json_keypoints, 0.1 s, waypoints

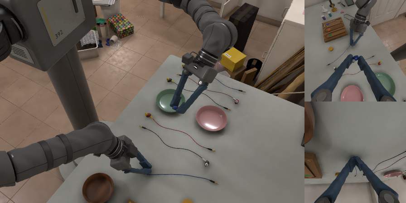R 523 -226 818, 50 22 -84, -42 91 -1, 0. L 555 -57 999, -20 -63 -76, -83 51 -21, 19. Camera 701 -528 1654, -28 54 -79, 89 45 0
{"right": {"points": [462.4, -252.1, 917.9, 527.0, -234.7, 817.8, 518.7, -216.5, 817.6]}, "left": {"points": [578.4, 18.0, 1089.1, 538.7, -47.0, 994.5, 570.8, -66.9, 1002.6]}}

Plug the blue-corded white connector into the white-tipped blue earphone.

{"right": {"points": [413.8, -265.4, 916.7, 463.9, -223.1, 815.7, 448.8, -210.0, 815.7]}, "left": {"points": [578.2, 17.5, 1089.5, 546.3, -52.0, 996.5, 563.2, -62.1, 1000.5]}}
